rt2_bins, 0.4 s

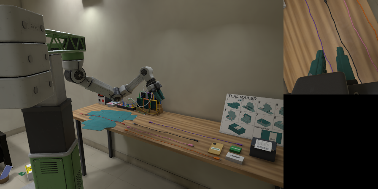R 345 -589 262, -24 -47 -85, -61 75 -24, 23. Base. Camera -946 -432 626, 97 -1 -25, -2 -100 -3

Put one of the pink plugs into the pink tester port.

0 99 160 98 183 121 126 193 128 128 128
